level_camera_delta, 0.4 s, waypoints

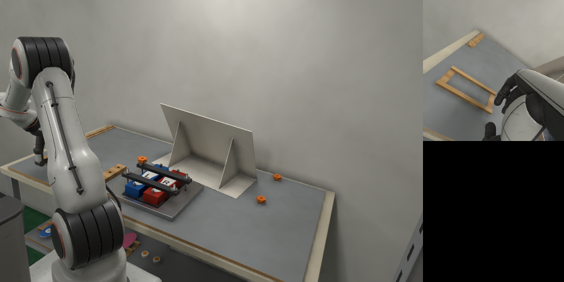R -518 611 1084, 2 100 3, 49 -3 87, 25, tips 23 34 154, 24 99 156, 9 61 105, -14 57 94, -30 55 85. Base. Camera 683, 4 39 92, 99 -11 0

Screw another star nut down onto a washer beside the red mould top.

R500500500500500500499t500500500i500500500m500500499r500500499l500500500 B500428499
